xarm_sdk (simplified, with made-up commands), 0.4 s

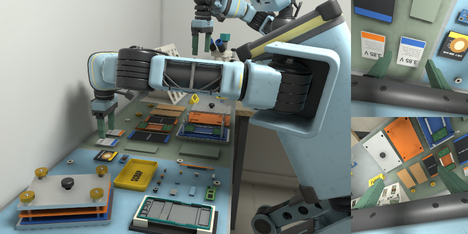R 477 -202 1066, 0 0 -100, 0 100 0, 110. L 645 198 812, -1 0 -100, -31 95 0, 70. Base. Camera -13 914 1221, 44 -83 -35, -87 -48 3
right.set_servo_cartesian([477.5, -202.3, 1066.4, 180.0, 0.0, 180.0])
right.set_gripper_position(850)
left.set_servo_cartesian([644.6, 197.7, 812.0, -179.9, -0.5, -162.0])
left.set_gripper_position(537)
base.move(0.0, 0.0, 0.0)

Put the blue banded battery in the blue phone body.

right.set_servo_cartesian([477.5, -202.3, 1066.3, 180.0, 0.0, 180.0])
left.set_servo_cartesian([643.8, 200.0, 787.4, -180.0, -0.4, -162.0])
